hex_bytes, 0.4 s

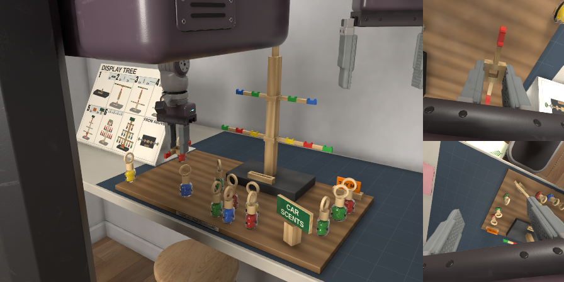R 245 91 533, 0 100 0, -100 0 7, 94. L -94 336 937, 0 100 1, -88 0 48, 29. Base. Camera 432, 0 32 95, 100 1 0

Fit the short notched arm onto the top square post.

8057FF8008008008000007775CD33B80880639ACD3800800800
